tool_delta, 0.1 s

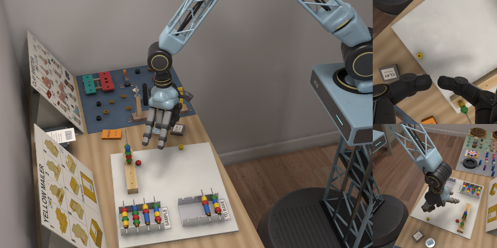R -56 1088 1310, 10 99 -9, -45 -4 -89, 8, tips 0 -17 158, 30 120 161, 0 14 160, -30 121 160. Camera 1228, 0 63 77, 100 0 0

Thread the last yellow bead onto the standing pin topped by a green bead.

R500500500t500500500i500505495m500501500r500505496
